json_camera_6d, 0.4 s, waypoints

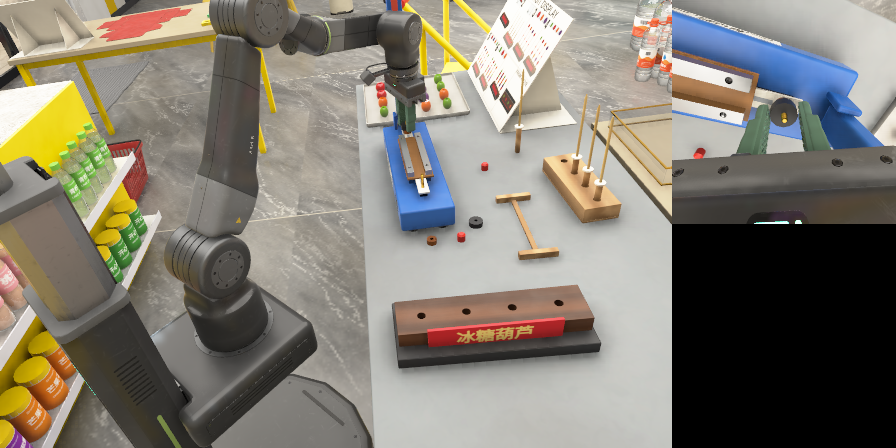R 170 -243 1221, 15 74 65, -40 -56 73, 29. Base. Camera 664, -15 -79 -60
{"arm": {"position": [0.170, -0.243, 1.221], "rotation": [-0.903, 0.371, -0.219, -0.405, -0.557, 0.725], "gripper": 0.029}, "base": [0.000, 0.000, 0.000]}

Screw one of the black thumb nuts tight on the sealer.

{"arm": {"position": [0.170, -0.242, 1.221], "rotation": [-0.929, 0.331, -0.167, -0.341, -0.584, 0.736], "gripper": 0.000}, "base": [0.000, 0.000, 0.000]}
